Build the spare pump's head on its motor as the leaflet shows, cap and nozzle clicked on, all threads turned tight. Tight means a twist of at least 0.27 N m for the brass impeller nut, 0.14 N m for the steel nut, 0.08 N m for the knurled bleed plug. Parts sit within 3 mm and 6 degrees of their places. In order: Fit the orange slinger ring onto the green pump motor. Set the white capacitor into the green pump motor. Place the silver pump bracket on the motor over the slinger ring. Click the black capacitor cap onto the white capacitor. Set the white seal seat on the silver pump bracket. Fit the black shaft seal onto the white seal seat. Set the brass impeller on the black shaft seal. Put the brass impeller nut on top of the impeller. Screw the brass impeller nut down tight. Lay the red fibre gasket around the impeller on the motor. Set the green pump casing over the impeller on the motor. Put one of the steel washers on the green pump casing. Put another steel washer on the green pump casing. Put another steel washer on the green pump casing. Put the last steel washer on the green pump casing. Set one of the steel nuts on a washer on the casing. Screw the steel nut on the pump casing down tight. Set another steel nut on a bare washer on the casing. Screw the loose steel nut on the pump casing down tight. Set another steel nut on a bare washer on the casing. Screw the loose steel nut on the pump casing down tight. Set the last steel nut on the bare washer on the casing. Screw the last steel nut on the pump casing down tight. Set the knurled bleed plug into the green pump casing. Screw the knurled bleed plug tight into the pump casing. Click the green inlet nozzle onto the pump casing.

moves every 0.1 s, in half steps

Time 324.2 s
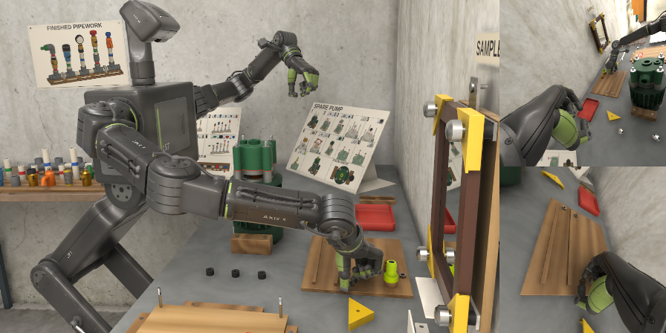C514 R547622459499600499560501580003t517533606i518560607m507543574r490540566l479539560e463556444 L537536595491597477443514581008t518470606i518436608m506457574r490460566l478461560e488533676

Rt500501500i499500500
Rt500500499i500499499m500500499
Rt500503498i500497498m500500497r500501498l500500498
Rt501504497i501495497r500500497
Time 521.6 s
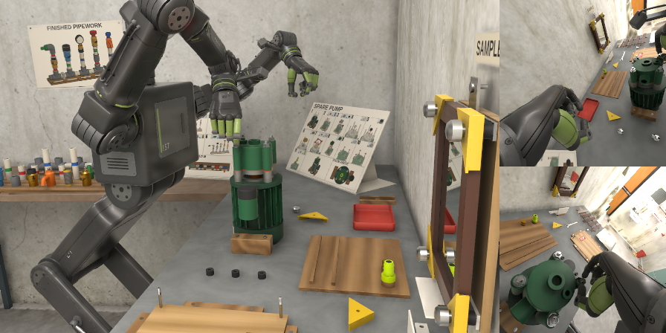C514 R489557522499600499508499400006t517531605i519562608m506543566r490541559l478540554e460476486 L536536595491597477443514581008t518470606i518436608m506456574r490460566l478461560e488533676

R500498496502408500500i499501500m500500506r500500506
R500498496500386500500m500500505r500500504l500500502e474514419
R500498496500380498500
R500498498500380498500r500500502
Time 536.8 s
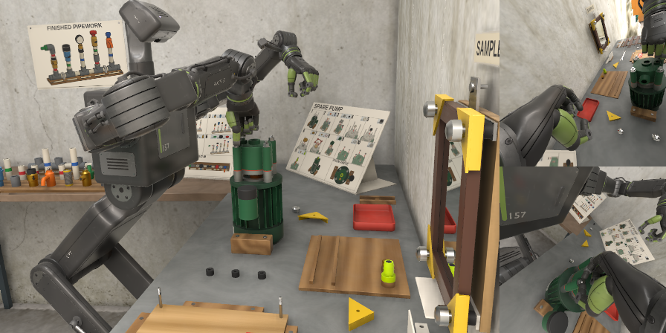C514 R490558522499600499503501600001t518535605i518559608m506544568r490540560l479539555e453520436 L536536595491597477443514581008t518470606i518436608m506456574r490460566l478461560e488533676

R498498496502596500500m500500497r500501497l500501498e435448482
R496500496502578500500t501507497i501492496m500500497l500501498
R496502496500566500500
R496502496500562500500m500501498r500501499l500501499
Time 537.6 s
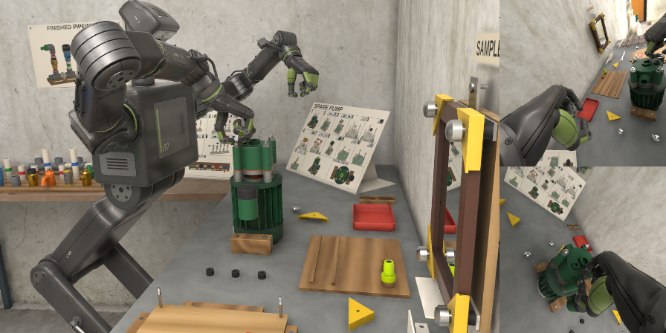C514 R490557521499600500593501537002t517535606i519558608m506545563r490542556l479541551e442499440 L536536595491597477443514581008t518470606i518436608m506456574r490460566l478461560e488533676

R494502498500598500500
R494502500500606500500
R494502500498614500500e539416628
R496502500498618500500
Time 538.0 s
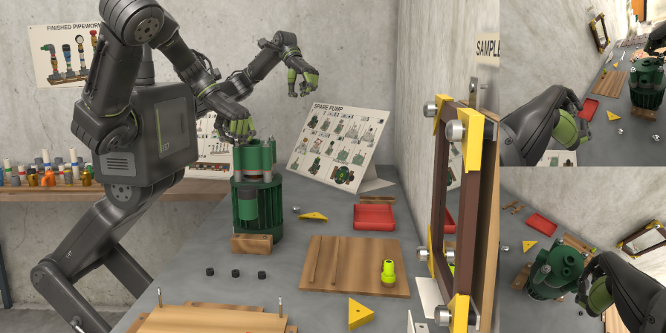C514 R490557521499600500587501451002t517535606i519558608m506545563r490542556l479542551e449481461 L536537595491597477443514581008t518470606i518436608m506456574r490460566l478461560e488533676

R496502502498622500500
R496502502500622500500e530468615
R496502502500622500500
R498502502500598500500t501504498i501495498
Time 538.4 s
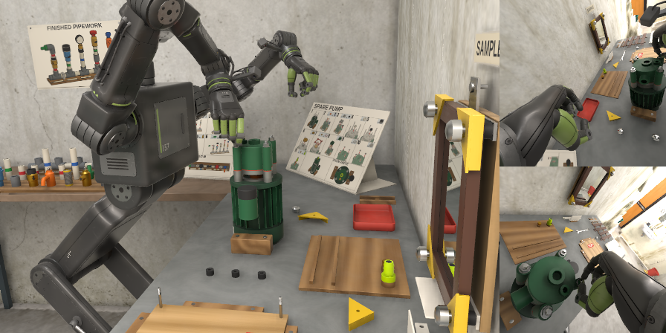C514 R489556522499600500518500402002t517535606i519558608m506545563r490542556l479542551e456474484 L536536595491597477443514581008t518470606i518436608m506456574r490460566l478461560e488533676

R500502500500550500500t500501500i500499500
R500502500t500498500i500502500
Rt500496501i499504500
hold
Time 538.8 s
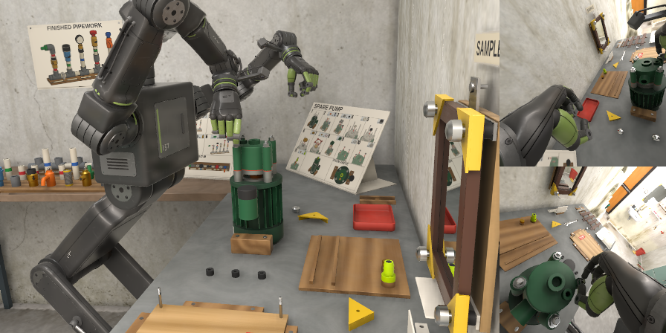C514 R489557522499600500506500400005t517532606i518561608m506545563r490542556l479542551e458474488 L536536595491597477443514581008t518470606i518436608m506456574r490460566l478461560e488533676

Rt500498500i500502500
Ri500501500m500499504r500498502l500499501
Rm500498507r500498506l500498505
Rm500498508r500499505l500499504
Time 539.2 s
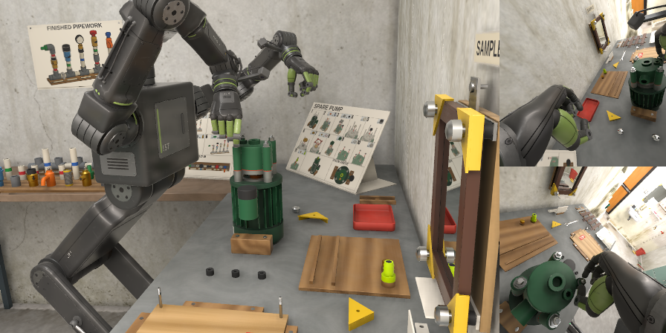C514 R489557522499600500506500400007t517531606i518562608m506544566r490540558l478541552e458474488 L536536595491597477443514581008t518470606i518436608m506456574r490460566l478461560e488533676

R498498496m500500506r500500504l501497504
Rm500501505r500500502l501498503
R498498496r500500502
Rm500500502r500500502l500500502
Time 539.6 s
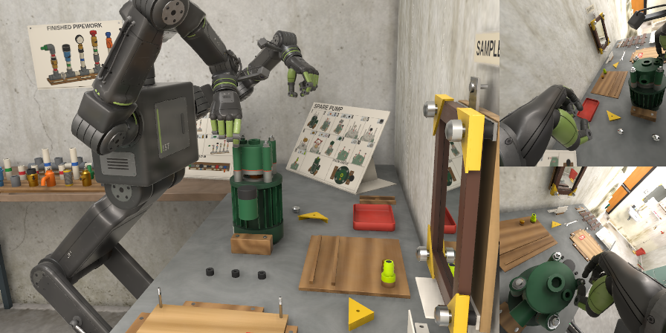C514 R489557522499600500506500400007t517531606i518563608m506544574r490540563l479538557e457474488 L536536595491597477443514581008t518470606i518436608m506456574r490460566l478461560e488533676

R498498498r500500502
R498498498500496500500r500500502l500500501
R500498498500456500500r500500502l500500501
R500500496500410498500
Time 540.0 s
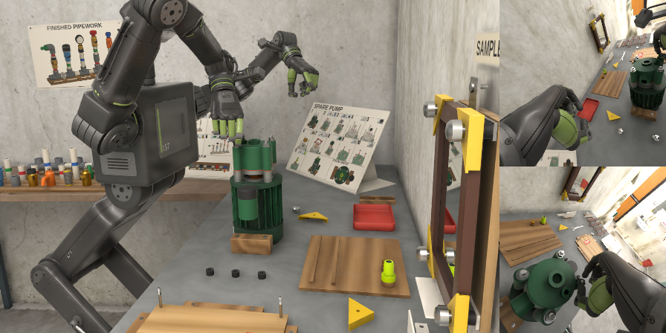C514 R489557522499600500527500404007t517531606i518563608m506543574r491540565l479538559e457474486 L537536595491597477443514581008t518470606i518436608m506456574r490460566l478461560e488533676

R500500496500386498500l500501501e474508421
R500498496500380500500
R500498498500380500500
R502500498500380498500e465564374
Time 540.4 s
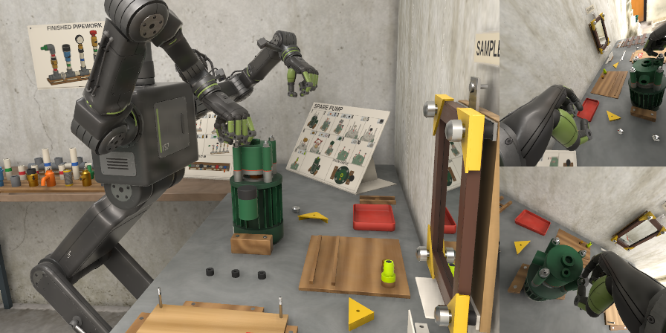C514 R489557521499600500592501461007t517531606i518563608m506543574r490540566l479539560e451480464 L536536595491597477443514581008t518470606i518436608m506456574r490460566l478461560e488533676

R502498498500388498500
R500498498500396500500
R500498498500402500500e465582414
R502498500500406498500
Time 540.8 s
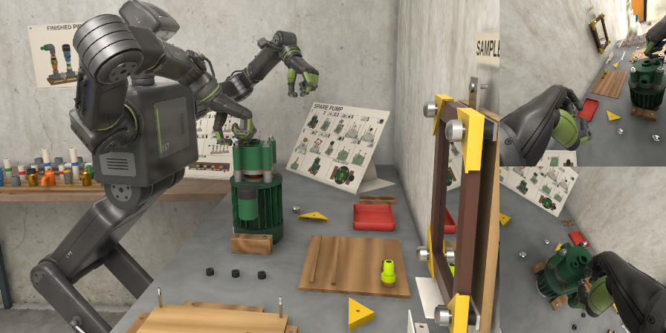C514 R490557521499600499596501527007t517531606i518563608m506543574r490540566l479539560e443496442 L536536595491597477443514581008t518470606i518436608m506456574r490460566l478461560e488533676

R502500500502410498500
R502500500502420500500e506580464
R502498498500432500500
R500498498500438498500
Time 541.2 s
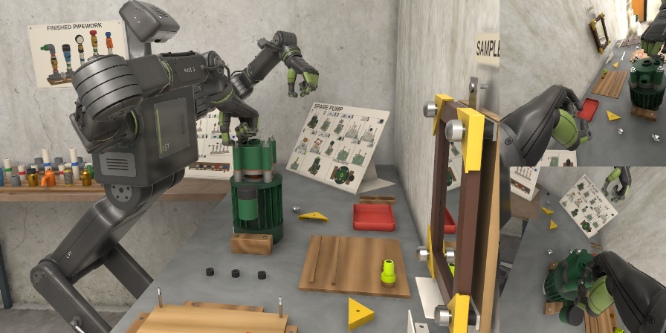C514 R490557521499600500560501580007t517531606i518563608m506543574r490540566l479539560e443512434 L536536595491597477443514581008t518470606i518436608m506456574r490460566l478461560e488533676

R498498500500438498500
R498500500498424500500
R498502500498408500500
R498502502500394500500e572538532
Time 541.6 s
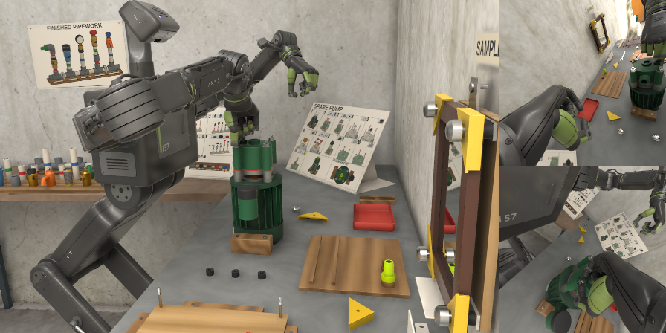C514 R490558522499600499505501600007t517531606i518563608m506543574r491540566l479539560e451521435 L536536595491597477443514581008t518470606i518436608m506456574r490460566l478461560e488533676

R498500502500386498500
R498498502500380498500
R496500502500380500500e586520573
R494500500500378500500t500505500i500495500
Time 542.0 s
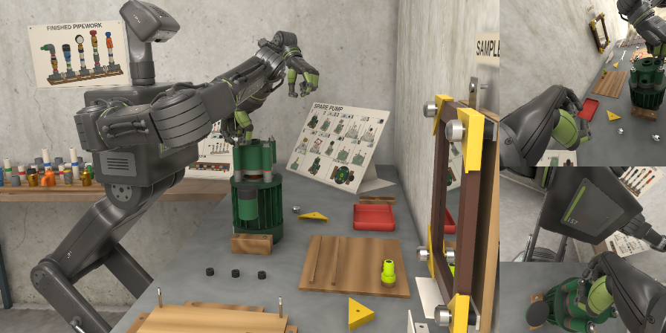C514 R490558523499600500426499567007t517531606i518563608m506543574r491540566l479539560e469527447 L537537595491597477443514581008t518470606i518436608m506456574r490460566l478461560e488533676

R494498500500378498500e571502586
R496498500498406498500i500495500e546484566
R498498498498454498500t500498500i500499499e516470531
R498500496498514498500t501500499i501497498l500500499
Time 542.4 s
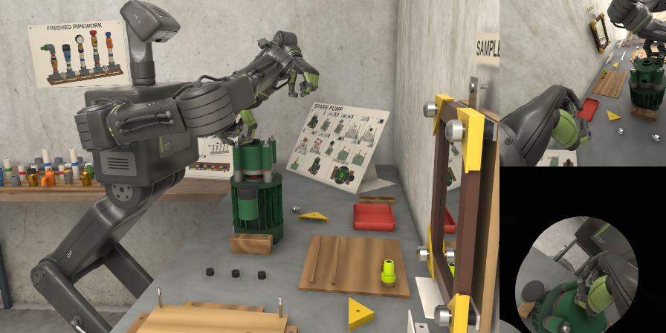C514 R490557523499600500402499520003t517534606i518559608m506543574r491540566l479539560e479525460 L537536595491597477443514581008t518470606i518436608m506456574r490460566l478461560e488533676

R498500496498574498500t501503497i502494496m500500497r500500497l500500497
R500500496500610500500t501507497i502492496
R502498494500620500500t501506497m500500497l501500497
R502498494500622500500t501506498i501492496m500500497r500500497l501501498e416484422
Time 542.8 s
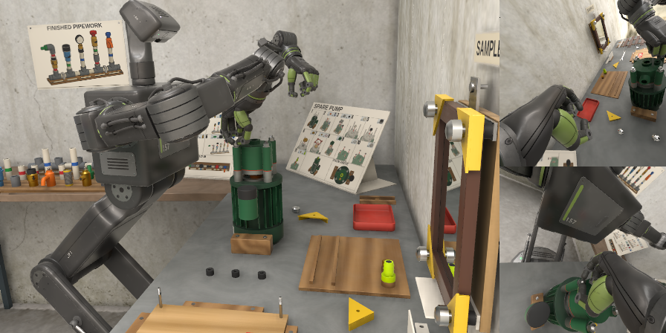C514 R490558522499600499444500583001t518535605i519559608m506543571r491540563l479539556e468525447 L536536595491597477443514581008t518470606i518436608m506456574r490460566l478461560e488533676

R500498494500622500500m500500497l501501498
R500498494502618500500m500500497r499500497l500500498e409466445
R500498494502614500500i501491495m500500497r499500497l500500498
R500498494502602498500m500500497l500500498
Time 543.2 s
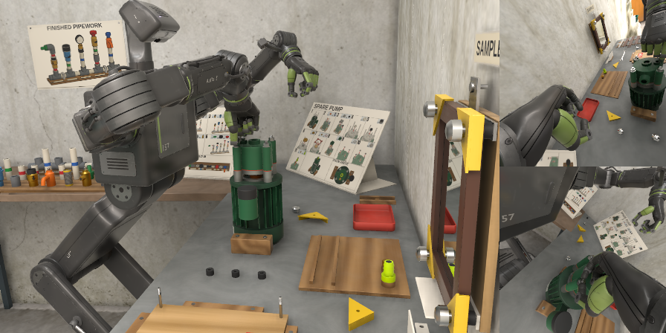C514 R490557522499600499525501597001t518535606i519559608m506543567r490540559l479540554e450518435 L536536595491597477443514581008t518470606i518436608m506456574r490460566l478461560e488533676

R498498496502584498500m500500497r500501497l500501498
R498500496502570500500t500507497m500500497l500501498e462454500
R498502496500562500500i501492496m500501498
R498502496500564500500m500501498r500501499l500501499
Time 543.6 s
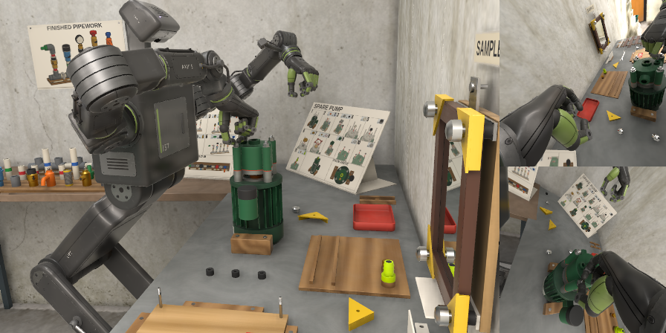C514 R490557522499600499570501571001t518535606i519558608m506544564r490541557l479541552e441508435 L536536595491597477443514581008t518470606i518436608m506456574r490460566l478461560e488533676

R496502494500574500500m500501499
R496502494500582500500i501491496m500501499r500502499
R496502496500588500500e515422557
R496502496500596500500
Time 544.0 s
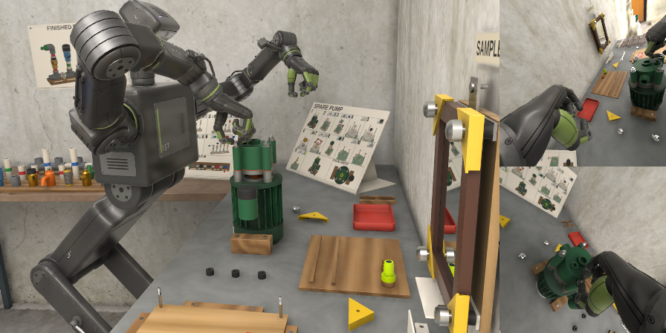C514 R490557521499600500598501518002t518535606i519558608m506545563r490543556l479542551e442495443 L536536595491597477443514581008t518470606i518436608m506456574r490460566l478461560e488533676

R496502496500600500500
R496502496500610502500e537414620
R496502496498618502500
R494502498498622500500
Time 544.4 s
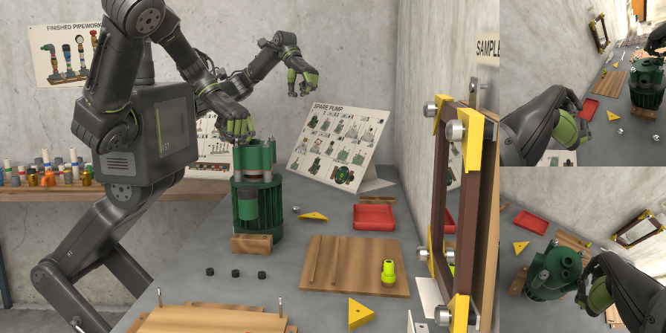C514 R490556521499600500580501440002t518534606i519558608m506545563r490543556l479542551e449478466 L536536595491597477443514581008t518470606i518436608m506456574r490460566l478461560e488533676

R494502498498620500500e531464621
R494502498500622500500
R494502500500614500500t501506497i501494497
R496502500500570500500t500502499i500498499
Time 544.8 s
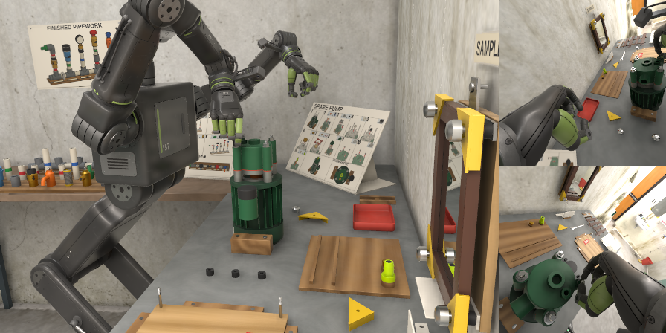C514 R489556522500600500510500400002t518534606i519558608m506545563r490543556l479542551e455473487 L536536595491597477443514581008t518470606i518436608m506456574r490460566l478461560e488533676

Rt500499500i500501500
R498502498500504500500t500496501i500503500
Rt500495502i500504500
Rt500497501
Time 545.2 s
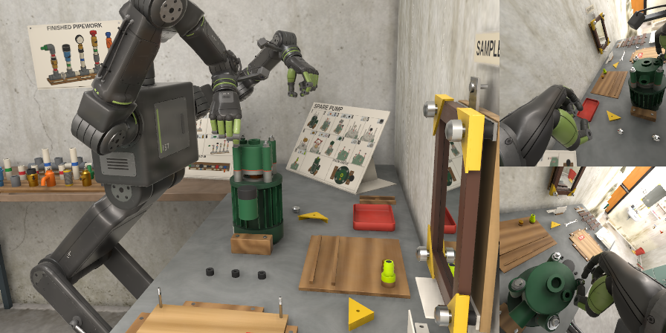C514 R489557522500600499505499400008t518530607i519561608m506545563r490543556l479542551e456473489 L536536595491597477443514581008t518470606i518436608m506456574r490460566l478461560e488533676

Rt500500499i499503500m500499503r500499502l500499501
R498498498t500501499m500498507r500499504l501497503
R498498498m500499508r500497505l500498505
R498498498500474500500m500499507r500499506l500499503
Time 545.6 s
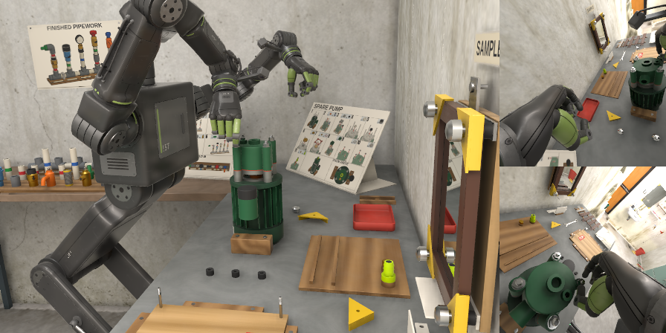C514 R489557522500600499508499400007t518531607i518563608m506543570r490541560l479539555e456473489 L536536595491597477443514581008t518470606i518436608m506456574r490460566l478461560e488533676

R500498496500426500500m500500505l500500502
R500500496502392500500r500500504l500500502e476506427
R500500494502382500500
R500498496500382500500m500500501r500500502l500500502
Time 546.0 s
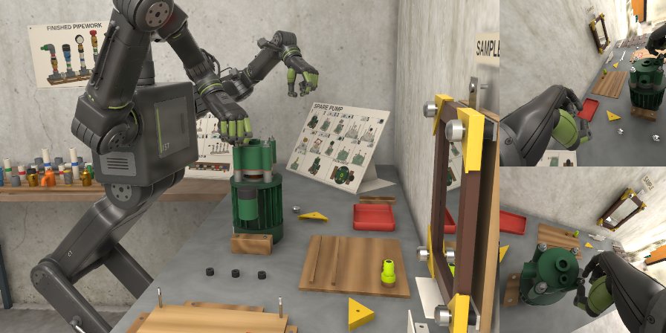C514 R489557521499600500575501434007t518531607i518563608m506543573r490540565l478539557e452475474 L536536595491597477443514581008t518470606i518436608m506456574r490460566l478461560e488533676

R502498498500382498500l500500502e467554378
R502498500500384498500r500500501
R502498498500392498500e462580388
R502498498500400498500l501500501
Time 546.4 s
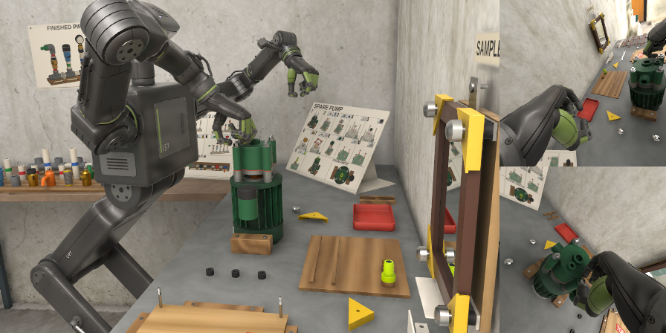C514 R490557521499600499600501502007t518531607i518563608m506543574r490540566l478539559e444489449 L536536595491597477443514581008t518470606i518436608m506456574r490460566l478461560e488533676

R502498498500406500500
R502498500500412500500
R502500500500416498500e500578458
R500500498500428498500
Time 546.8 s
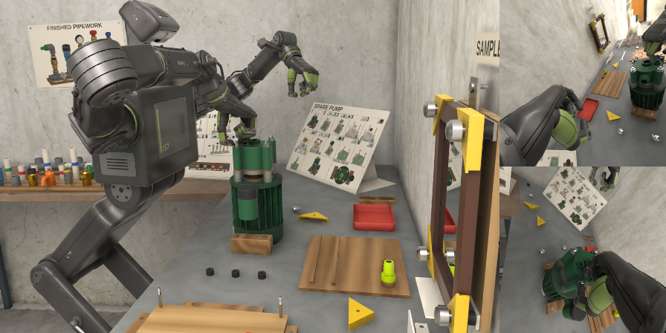C514 R490558521499600499573501568007t518531607i518563608m506543574r490540566l479539560e441506436 L536536595491597477443514581008t518470606i518436608m506456574r490460566l478461560e488533676

R500500498500436500500
R500498500500440500500
R498500500500432500500
R496502502500416500500
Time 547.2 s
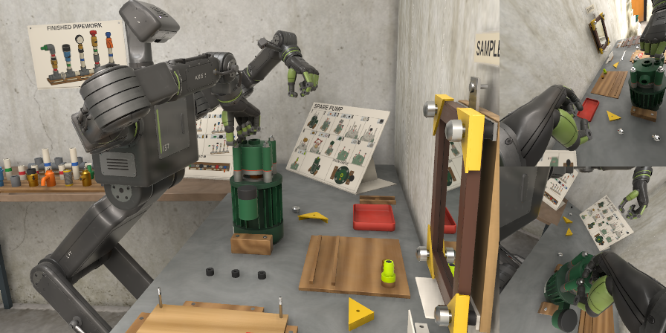C514 R491557522499600500532501595007t518531607i518563608m506543574r490540566l479539560e446516434 L536536595491597477443514581008t518470606i518436608m506456574r490460566l478461560e488533676

R496502502500404500500
R496502502498394498500e576534538
R498500502498384498500
R496498502500378500500e590522567
